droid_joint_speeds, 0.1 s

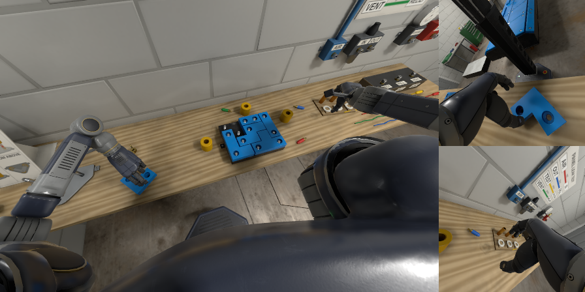R joints 98 104 -121 91 29 -24 84, 412 -651 201, 20 -27 -94, 75 -57 33, 68, tips 15 5 125, 24 88 126, 7 88 126, -10 40 66, -22 39 59. L joints 54 57 -81 81 88 -112 -119, 378 243 88, 1 -1 -100, 86 52 0, 74, tips 15 -2 125, 23 -91 126, 6 -91 125, -10 -40 66, -22 -39 59. Torso joints 667. Base. Head -17 60. Camera 96 -21 661, 47 -15 -87, -30 -96 0

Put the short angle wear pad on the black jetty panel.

[0.01, 0.00, 0.00, 0.01, 0.00, 0.00, 0.00, 0.29, 0.000, 0.000, 0.000, 0.000, 0.000, 0.000, 0.000, 0.000, 0.000, 0.000, 0.000, 0.000, 0.000, 0.000, 0.000, 0.04, 0.07, -0.21, -0.07, 0.03, 0.15, -0.17, 0.23, 0.000, 0.000, 0.000, 0.000, 0.000, 0.000, 0.000, 0.000, 0.000, 0.000, 0.000, 0.000, 0.000, 0.000, 0.000, 0.000, 0.000, 0.000, 0.00, 0.00, 0.00]
